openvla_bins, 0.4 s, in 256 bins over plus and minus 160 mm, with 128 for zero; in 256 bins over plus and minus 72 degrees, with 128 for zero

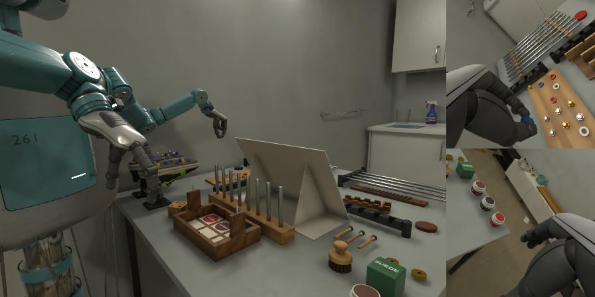R -160 69 442, 4 98 18, 85 6 -52, 96, tips 15 -12 123, 21 106 124, 4 106 125. L -13 -66 1266, 5 98 19, -76 16 -64, 2, tips 15 -34 125, 16 -58 125, 7 -44 65. Base. Camera 416, -4 -98 -18

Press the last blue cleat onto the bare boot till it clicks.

128 128 128 128 128 128 255 128 128 128 128 128 128 128 128 128 128 128 128 128 128 128 0 128 128 128 128 128 128 128 128 128 163 42 136
